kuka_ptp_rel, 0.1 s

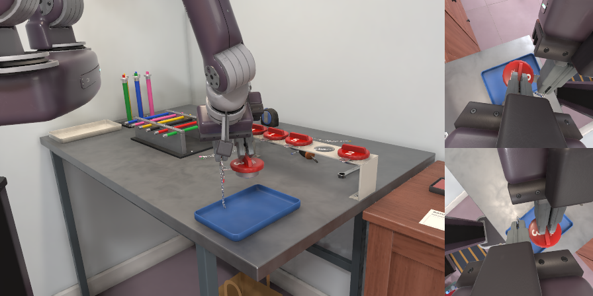R joints 0 15 76 72 68 39 -151, 376 -60 144, 1 58 -82, 100 -3 -1, 3. L joints -18 39 46 74 75 36 -142, 427 -59 140, -3 -58 -81, -100 4 1, 7. Torso joints 856. Base. Camera 248 -763 393, 17 93 -32, 98 -20 -6

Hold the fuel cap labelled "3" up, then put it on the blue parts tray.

R: PTP_REL {A1 -0.01, A2 3.47, A3 0.02, A4 -2.31, A5 1.48, A6 -0.38, A7 -1.85}
R: GRIP(0.0)
L: PTP_REL {A1 0.04, A2 3.40, A3 -1.26, A4 -0.93, A5 1.65, A6 -0.25, A7 -2.06}
L: GRIP(0.0)
SET_torso({t1 -0.9})
